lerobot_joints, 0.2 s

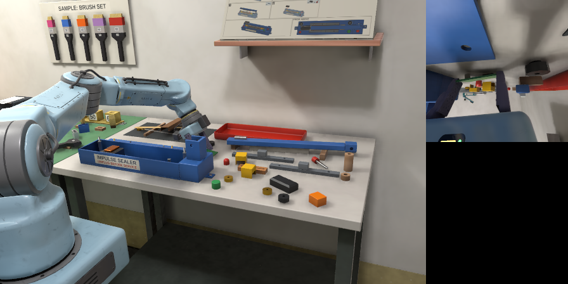R joints -33 87 -72 61 21 81 47, 709 -22 18, -7 -55 -83, 99 4 -11, 66. Torso joints 528. Base. Camera -286 -529 454, 84 41 -35, 42 -90 -5
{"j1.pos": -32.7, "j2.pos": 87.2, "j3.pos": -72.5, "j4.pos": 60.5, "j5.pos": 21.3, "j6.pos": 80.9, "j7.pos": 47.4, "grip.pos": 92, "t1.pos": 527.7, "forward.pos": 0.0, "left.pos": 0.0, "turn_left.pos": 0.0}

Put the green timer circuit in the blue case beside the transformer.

{"j1.pos": -33.3, "j2.pos": 85.5, "j3.pos": -73.3, "j4.pos": 61.1, "j5.pos": 19.7, "j6.pos": 83.3, "j7.pos": 44.9, "grip.pos": 80, "t1.pos": 528.9, "forward.pos": 0.0, "left.pos": -0.2, "turn_left.pos": 0.0}
